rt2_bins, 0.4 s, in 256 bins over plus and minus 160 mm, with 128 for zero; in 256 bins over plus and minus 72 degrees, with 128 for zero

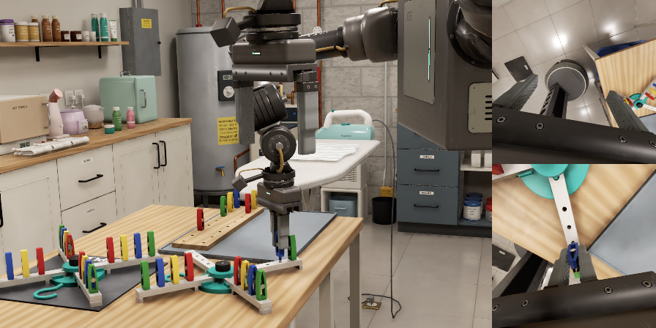R 367 -206 66, 0 0 -100, 47 -88 0, 15. L 383 311 355, 0 0 -100, 60 -80 0, 110. Base. Camera 400 1124 469, 2 -98 -17, -100 -2 -3

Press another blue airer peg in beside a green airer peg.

0 128 129 114 128 128 128 255 128 128 128 128 128 128 0 128 128 128
